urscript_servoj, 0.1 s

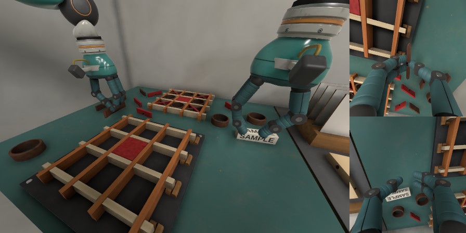R joints 89 55 -79 111 89 -76 0, 418 -103 920, 2 9 -100, 25 96 9, 20, tips 0 -19 145, 12 18 147, -12 18 147. L joints 94 65 -97 89 102 -66 -53, 515 271 893, 2 -4 -100, 5 100 -4, 0, tips 0 10 144, 12 -7 146, -12 -7 146. Torso joints 480. Base. Head 10 30. Camera 197 16 1059, 85 15 -50, 17 -99 0
servoj([1.5587, 0.9519, -1.3842, 1.9378, 1.5607, -1.3179, -0.0070]) # right
rq_move(215) # right
set_thumb([0.000, -0.019, 0.145]) # right
set_index([0.012, 0.018, 0.147]) # right
set_middle([-0.012, 0.018, 0.147]) # right
servoj([1.6446, 1.1292, -1.6936, 1.5475, 1.7733, -1.1461, -0.9239]) # left
rq_move(255) # left
set_thumb([0.000, 0.010, 0.144]) # left
set_index([0.012, -0.007, 0.146]) # left
set_middle([-0.012, -0.007, 0.146]) # left
set_torso([0.480])
set_base([0.000, 0.000, 0.0000])
set_head([0.1704, 0.5248])

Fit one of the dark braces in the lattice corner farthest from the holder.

servoj([1.5585, 0.9516, -1.3847, 1.9386, 1.5597, -1.3182, -0.0055]) # right
rq_move(216) # right
servoj([1.6736, 1.2418, -1.7335, 1.8311, 1.6970, -1.0954, -0.5506]) # left
set_thumb([0.000, -0.021, 0.124]) # left
set_index([0.012, 0.017, 0.132]) # left
set_middle([-0.012, 0.016, 0.133]) # left
